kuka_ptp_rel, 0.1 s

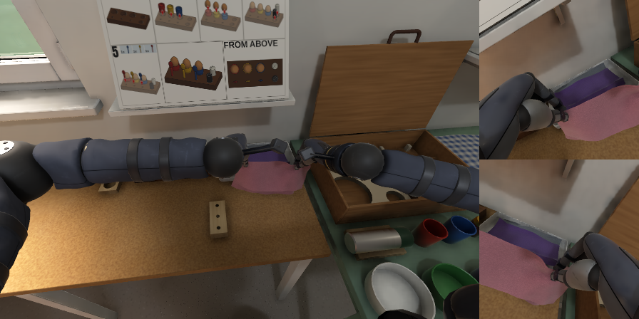R joints 46 75 -60 130 -149 57 -99, 503 -271 158, 23 22 -95, 96 -19 19, 0, tips 15 45 125, 16 58 127, 7 45 63, -10 43 56, -22 41 51. L joints 86 11 -95 106 35 -76 100, 520 -114 190, 16 -24 -96, -98 11 -19, 0, tips 16 -44 125, 17 -57 127, 6 -45 63, -10 -43 56, -22 -42 51. Torso joints 664. Base. Head -12 46. Camera 129 -17 617, 68 -14 -72, -21 -98 0

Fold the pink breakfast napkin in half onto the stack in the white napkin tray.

L: GRIP(0.6)
